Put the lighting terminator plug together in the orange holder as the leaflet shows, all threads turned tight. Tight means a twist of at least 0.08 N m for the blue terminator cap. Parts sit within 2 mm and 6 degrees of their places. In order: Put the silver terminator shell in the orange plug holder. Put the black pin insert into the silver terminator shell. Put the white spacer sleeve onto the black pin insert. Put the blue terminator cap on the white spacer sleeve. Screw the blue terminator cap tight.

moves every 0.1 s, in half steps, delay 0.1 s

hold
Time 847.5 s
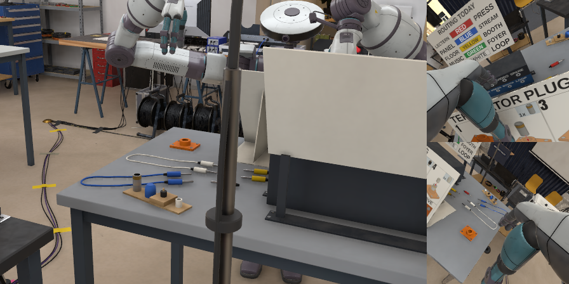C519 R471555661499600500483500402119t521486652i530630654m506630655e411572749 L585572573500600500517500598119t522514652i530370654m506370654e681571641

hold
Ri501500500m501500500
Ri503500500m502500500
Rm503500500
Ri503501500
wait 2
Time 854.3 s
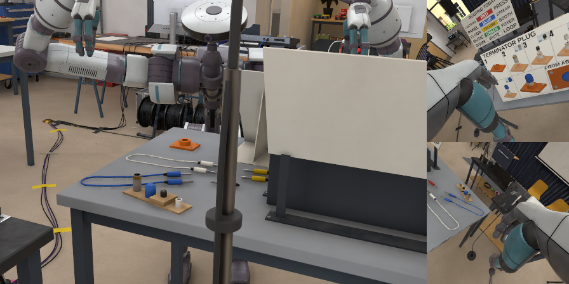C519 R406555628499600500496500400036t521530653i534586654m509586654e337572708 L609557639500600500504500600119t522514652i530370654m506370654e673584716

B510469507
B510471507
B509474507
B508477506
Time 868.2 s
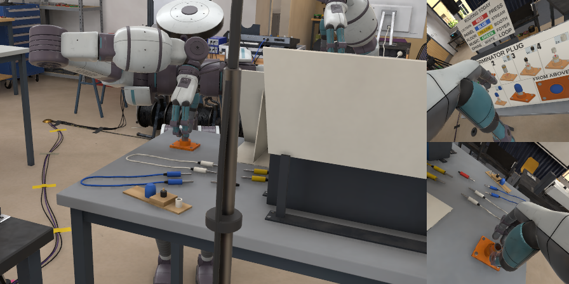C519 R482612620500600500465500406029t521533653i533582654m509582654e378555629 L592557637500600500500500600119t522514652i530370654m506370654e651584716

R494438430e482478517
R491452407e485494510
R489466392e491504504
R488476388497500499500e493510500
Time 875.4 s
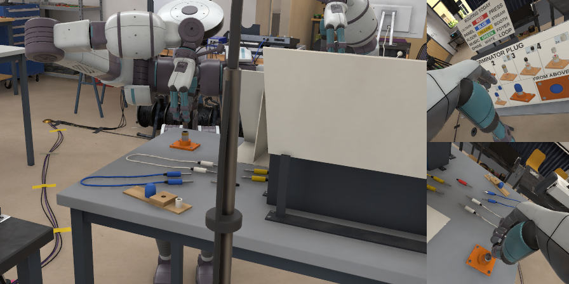C519 R481601618504600509466510407003t521547653i534571655m508570654e374551633 L592557637500600500500500600119t522514652i530370654m506370654e651585716

R503526512
hold
R500502500
hold
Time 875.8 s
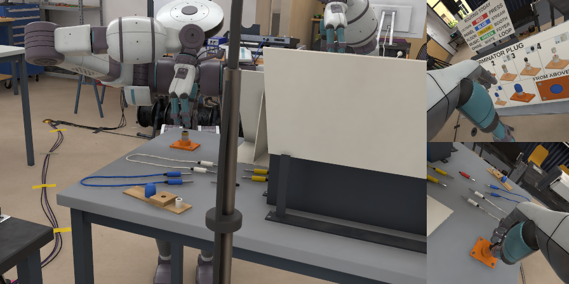C519 R482606620504599511466512407003t521547653i534571655m508570654e374554632 L592557637500600500500500600119t522514652i530370654m506370654e651585716

hold
R498510501
R497518499
R497522499
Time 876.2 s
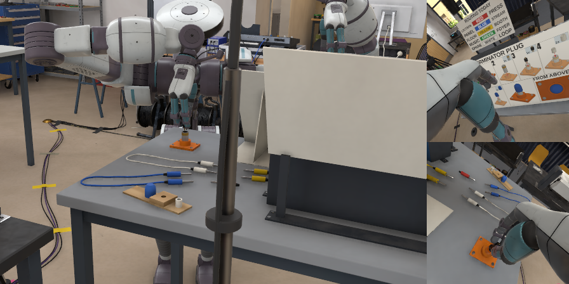C519 R482607621504599511466512407003t521547653i534571655m508570654e374554632 L592557637500600500500500600119t522514652i530370654m506370654e651585716

R498520501
R499516503
R500512500
hold
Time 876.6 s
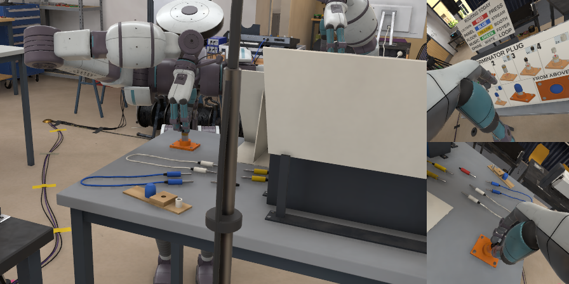C519 R481610621505599511466512407003t521547653i534571655m508570654e373556631 L592557637500600500500500600119t522514652i530370654m506370654e651585716

R499504498
R499504498498500501500
R499504498495500503500
R500504500492500503500
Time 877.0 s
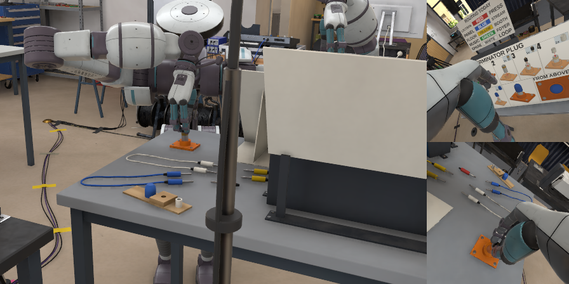C519 R481610620504599510466510407003t521546653i534571655m508569653e374556631 L592557637500600500500500600119t522514652i530370654m506370654e651585716

R501504502491500504500t502509497i498493497
R502506503488500503500
R502506503486500504500
R501506504491500504500m501500501
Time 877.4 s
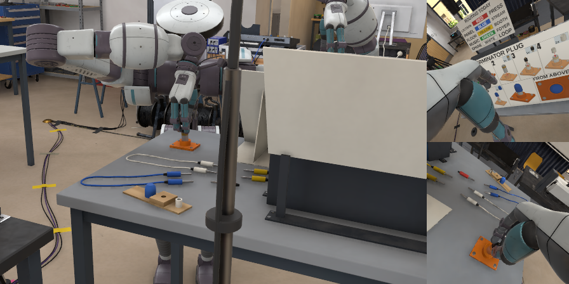C519 R481611620501600502466502406003t521546653i533571654m508569653e376554630 L592557637500600500500500600119t522514652i530370654m506370654e651585716

hold
R500504500
hold
hold
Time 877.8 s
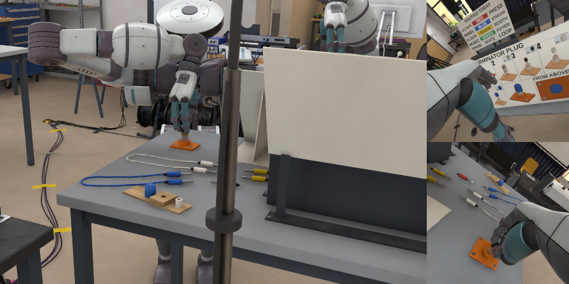C519 R481611621500600500465500406004t522546653i533571654m509569653e377554630 L592557637500600500500500600119t522514652i530370654m506370654e651585716

hold
Rt501505499i499496499
Rt499500500i500499500
Rt500499500i500501500m500501500
hold
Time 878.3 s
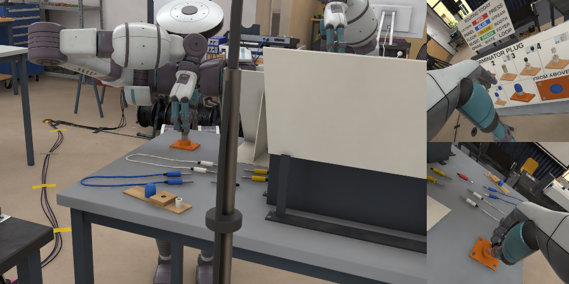C519 R481611621500600500465500406005t522545653i534572655m509569653e377554630 L592557637500600500500500600119t522514652i530370654m506370654e651585716

Rt500500499i500501499m500503500
Rt500499500i500501500
Rt500495500i500505500m500508502
Rt500492500i499508500m500512502
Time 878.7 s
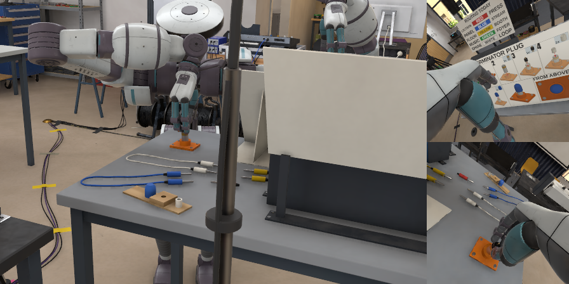C519 R481611621500600500465500406007t522543653i534574654m509569652e377554630 L592557637500600500500500600119t522514652i530370654m506370654e651585716

Rt500494500m500514503
Rt500497500i500502500m501513503
Rm500502500
R500500500m500497499
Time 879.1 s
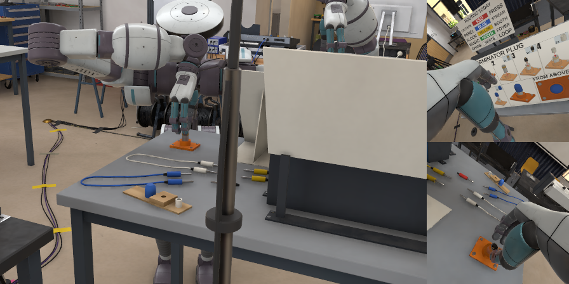C519 R481611621500600500465500406025t521537653i533580654m509584655e377554630 L592557637500600500500500600119t522514652i530370654m506370654e651585716

Rm500495499
hold
hold
R501482497t500497500i500503500m500503500
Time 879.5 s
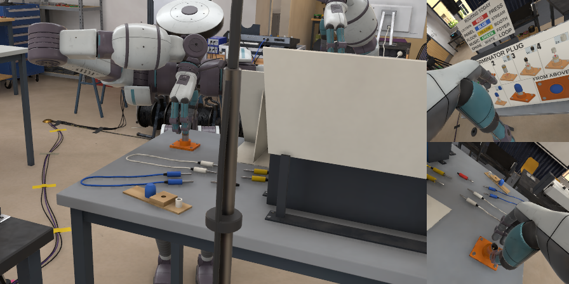C519 R481611621500600500465500406023t521536653i534579654m509580654e377554630 L592557637500600500500500600119t522514652i530370654m506370654e651585716

R501462490e498476511
R501444468
R500442442
R500448413
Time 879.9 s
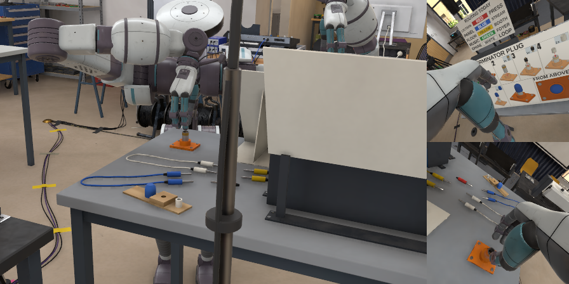C519 R481605618500600500465500406028t521534653i534582654m509582654e376550632 L592557637500600500500500600119t522514652i530370654m506370654e651584716

R500460395
R500472387e503502498
R500480385497500499500
R502484384
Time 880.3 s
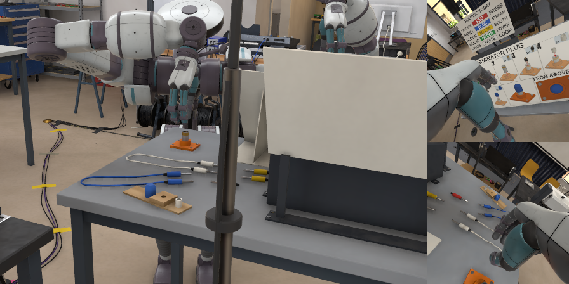C519 R482596596500600502465502406028t521533653i534582654m509582654e377551632 L592557637500600500500500600119t522514652i530370654m506370654e651584716

R501492382
R501498382
R501502382
R501504382496500501500e531512482
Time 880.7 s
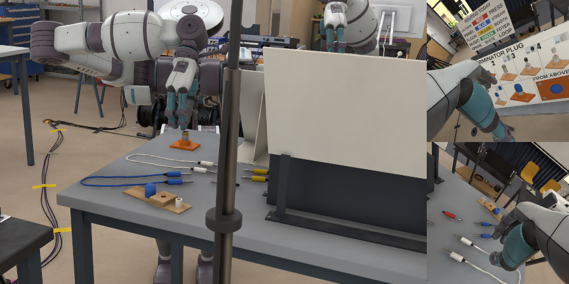C519 R482594576500600502465502406028t521533653i534582654m509582654e380553629 L592557637500600500500500600119t522514652i530370654m506370654e651584716

R502506384e532508483
R502510384
R502514384
R499522383
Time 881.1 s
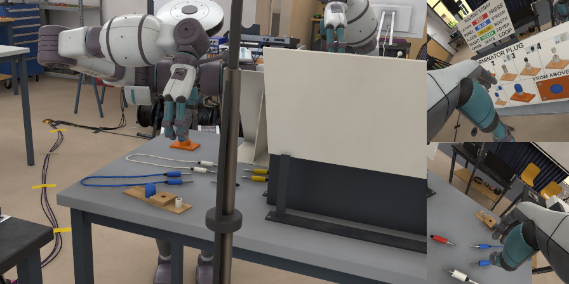C519 R482594553500600501465501406029t521533653i534582654m509582654e387555625 L592557637500600500500500600119t522514652i530370654m506370654e651584716

R500524385
R502530388
R502536395
R502544410
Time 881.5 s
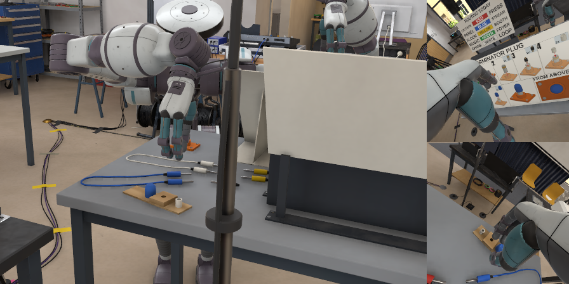C519 R482598530500600502465502406029t521533653i534582654m509582654e397560620 L592557637500600500500500600119t522514652i530370654m506370654e651584716

R502546427
R502544453
R501540476
R502524492
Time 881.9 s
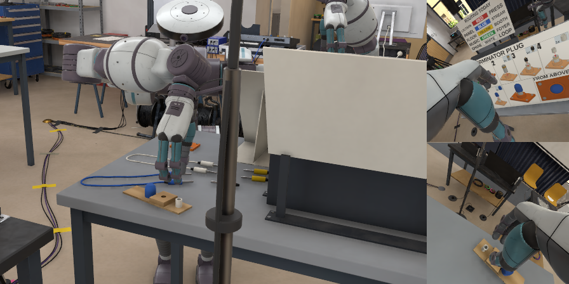C519 R483608514500600501465501406029t521533653i534582654m509582654e406567617 L592557637500600500500500600119t522514652i530370654m506370654e651584716

hold
hold
hold
hold
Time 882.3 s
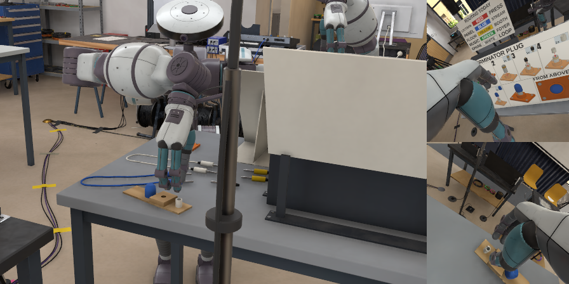C519 R483610514500600500465500406029t521533653i534582654m509582654e406567616 L592557637500600500500500600119t522514652i530370654m506370654e651584716

R505516497t500504500i500497500m500497500
R510530493t500503500i500499500m500499500
R510542493t501507499i500497500m500498500
R507540496t500501500m500498500
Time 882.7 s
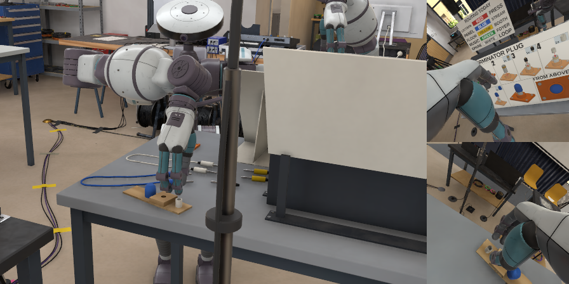C519 R483613513500600500465500406024t521536653i534581654m509581654e407569616 L592557637500600500500500600119t522514652i530370654m506370654e651584716

R502534499t500502500i500499500m500499500
R500524500t500506499i500497499m500497499
Rt499500500i500499500m500500501
R500504500t500498500
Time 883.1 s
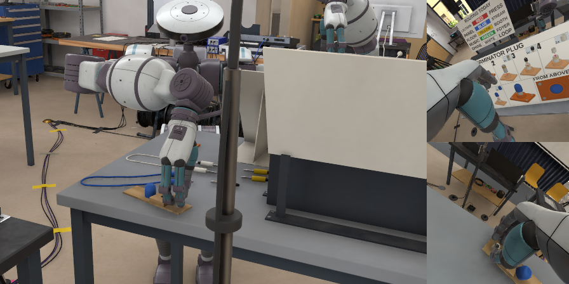C519 R484620512500600500465500406017t522541653i534578654m509579654e407572615 L592557637500600500500500600119t522514652i530370654m506370654e651584716

Rm500500501
hold
hold
Rt500503500i500497500m500496499
Rt500504500i500495500m500494499
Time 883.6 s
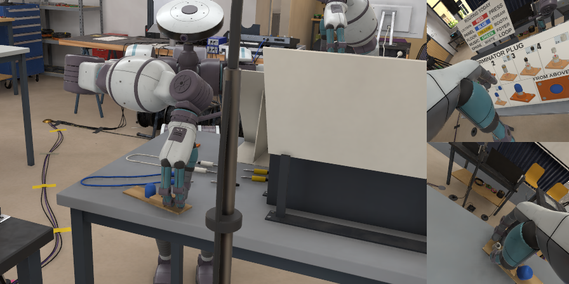C519 R484620512500600500465500406020t522538653i534578654m509579655e407572615 L592557637500600500500500600119t522514652i530370654m506370654e651584716

hold
Rt500504500i500495500m500496500
Ri500495500m500496500
Rt500503500i500495500m500496500
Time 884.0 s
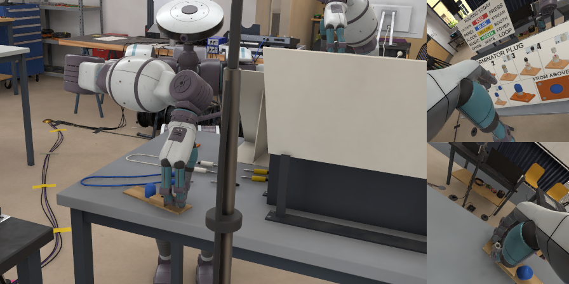C519 R484620512500600500465500406011t522542653i534573655m509573654e407572615 L592557637500600500500500600119t522514652i530370654m506370654e651584716

Rt500499500i500495500m500496500
Rt500502499i500499499m500500499
Rt500507498i499498499m500499499
Rt501513496i499497498m500497498
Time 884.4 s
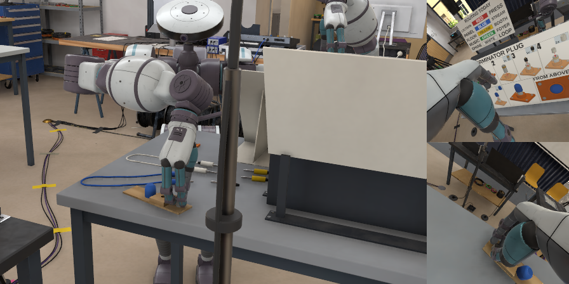C519 R484620512500600500465500406007t522542653i534569655m509569654e407572615 L592557637500600500500500600119t522514652i530370654m506370654e651584716

R500492500
R500478500t501510497i499495498m499495498
R500462507t501508498
R499450520
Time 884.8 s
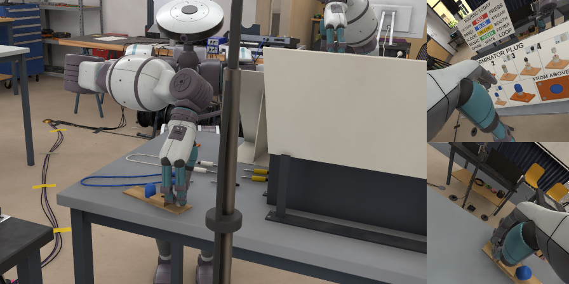C519 R484618512500600500465500406003t522546652i534570654m509570654e407572615 L592557637500600500500500600119t522514652i530370654m506370654e651584716

R499444542
R499440563
R499444585
R498450598
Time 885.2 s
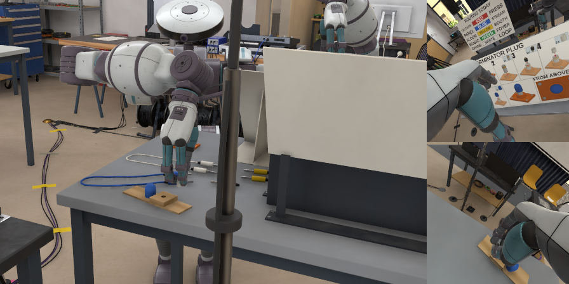C519 R484606522500600499465499406001t522547652i534569654m508569654e400564619 L592557637500600500500500600119t522514652i530370654m506370654e651584717

R499460607504500499500
R498468609509500499500e455470523
R498474612511500498500e458470523
R496476613512500497500
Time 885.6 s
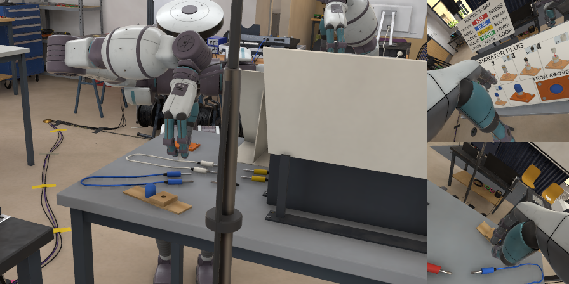C519 R484599540501600500465501406001t522547652i534568654m508569653e392559622 L592557637500600500500500600119t522514652i530370654m506370654e651584716

R497480615512500497500
R497486615512500497500
R499490614512500497500t499506498i499495499m500496499
R499494614512500497500
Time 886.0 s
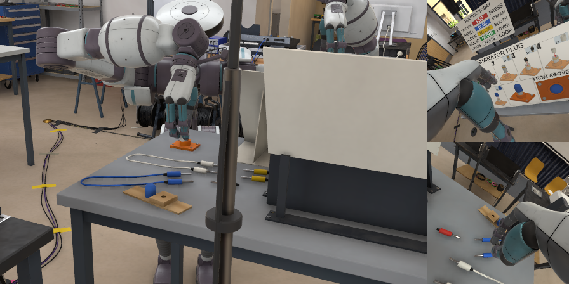C519 R483595563503600506465507406000t522548652i534568654m508569653e383556626 L592557637500600500500500600119t522514652i530370654m506370654e651584716

R497498615513500498500
R498502616513500498500e475488517
R497506615512500497500t499508498i499495498m500495498
R497510615512500497500
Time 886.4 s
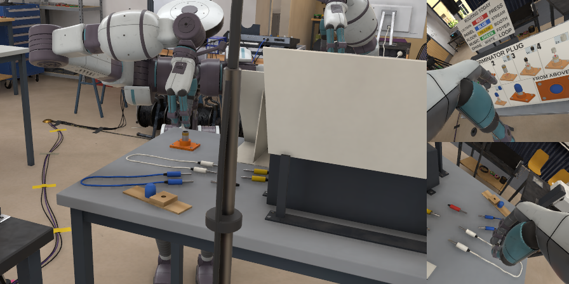C519 R482595589505599513466514407000t522547652i534568654m508568654e376554631 L592557637500600500500500600119t522514652i530370654m506370654e651584716

R498516612512500497500
R498524605512500499500e483502507
R499532592512500499500e491502504
R498538573512500497500
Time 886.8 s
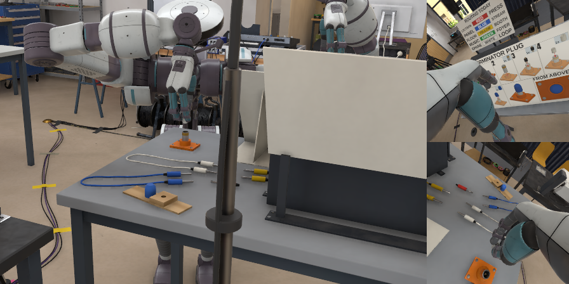C519 R482598610507598518466520408001t521547653i534568654m508568654e372554632 L592557637500600500500500600119t522514652i530370654m506370654e651584716

R500540550511500498500t501510497
R499540527509500499500
R501530512
R501514504
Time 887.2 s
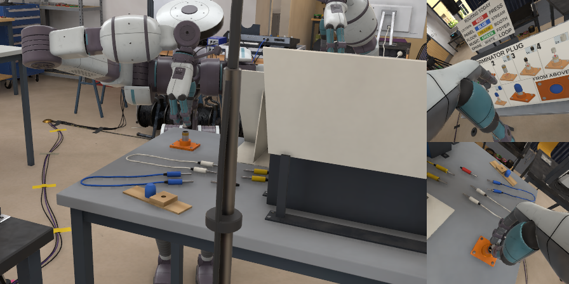C519 R482606620509597523466525409001t521547653i535569654m508568654e371558632 L592557637500600500500500600119t522514652i530370654m506370654e651584716

R499502503502500499500
hold
hold
R502510499
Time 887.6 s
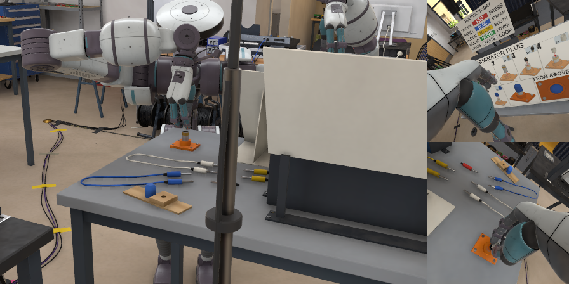C519 R482607620509597524466526409001t521547653i535569654m508568654e371558632 L592557637500600500500500600119t522514652i530370654m506370654e651584716

R500516500
R500518500
R500514500
R500510500
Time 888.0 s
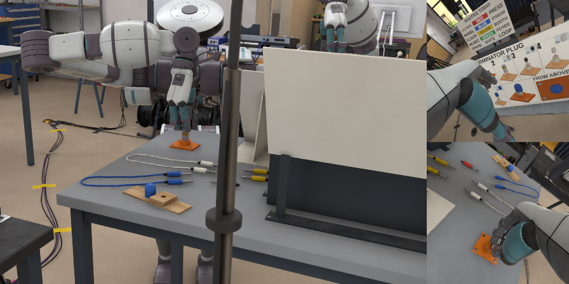C519 R482609620509597524466526410001t521547653i535569654m508568654e371560631 L592557637500600500500500600119t522514652i530370654m506370654e651584716

R499506498
R498504497
R498506497
R499506498497500502500
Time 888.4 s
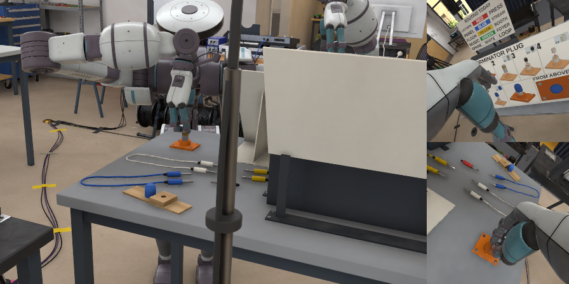C519 R481610620509597524466526409001t522547653i535569654m508568654e371561631 L592557637500600500500500600119t522514652i530370654m506370654e651584716

R499504498492500503500
R501504502484500506500
R501506504479500509500e517472501
R503506508475500509500
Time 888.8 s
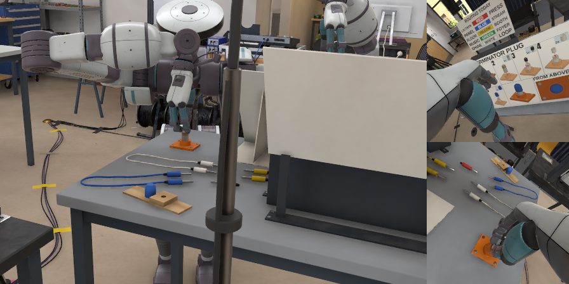C519 R481610619508598519466521408001t522547653i535569654m508568654e371559631 L592557637500600500500500600119t522514652i530370654m506370654e651584716

R504504509475500509500
R504506509479500509500
R503506505484500506500
R502506503492500503500
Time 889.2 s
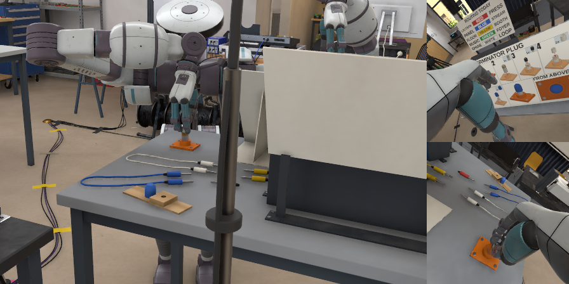C519 R482611620501600504465504406001t522546653i535569654m508567653e376554631 L592557637500600500500500600119t522514652i530370654m506370654e651584716

Ri498493498m500498500
R500506500
hold
hold
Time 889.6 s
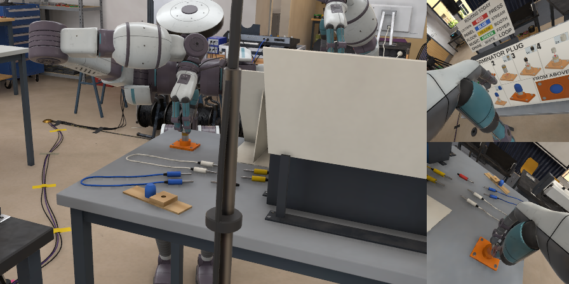C519 R482611621500600500465500406001t522546653i535569655m508567653e378553630 L592557637500600500500500600119t522514652i530370654m506370654e651584716

R500502500
R499498498502500499500
R499490496511500495500
R498486494525500491500
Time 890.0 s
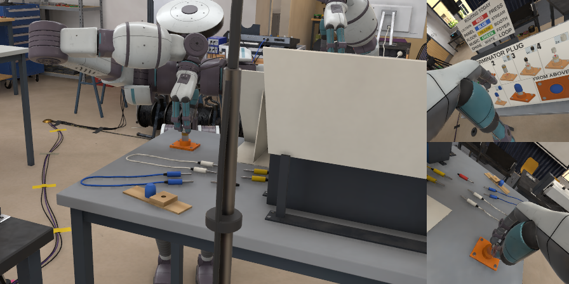C519 R482610621501600502465503406001t522547653i535569655m508568654e377553631 L592557637500600500500500600119t522514652i530370654m506370654e651584717

R496484491534500487500
R496486491534500487500
R498492494523500492500
R501496497509500496500
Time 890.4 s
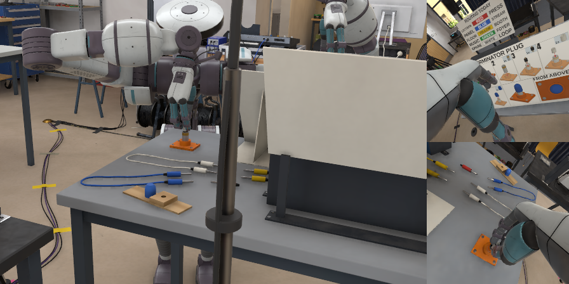C519 R482607620508597522466524409001t522547653i535569655m508568654e372558631 L592557637500600500500500600119t522514652i530370654m506370654e651584717

hold
hold
hold
R500506500
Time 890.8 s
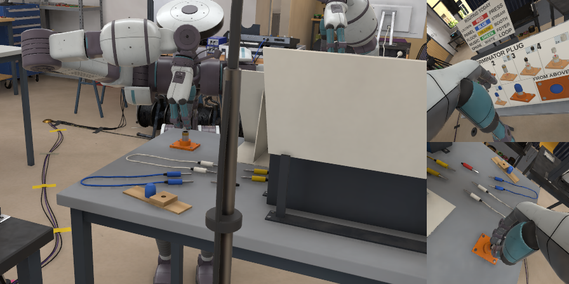C519 R482607620509597524467526409001t522547653i535569655m508568654e371559631 L592557637500600500500500600119t522514652i530370654m506370654e651584717

R498514501t499509497m501496498
R498516501
R500514500
R499508498
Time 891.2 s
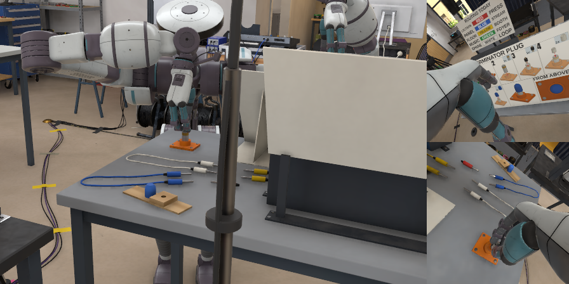C519 R482609620509597524466526409001t521547653i535569655m509568654e371560631 L592557637500600500500500600119t522514652i530370654m506370654e651584717

R499508498
R498508497
Re499494503
R499506498497500502500t501510497i498494498m499496498
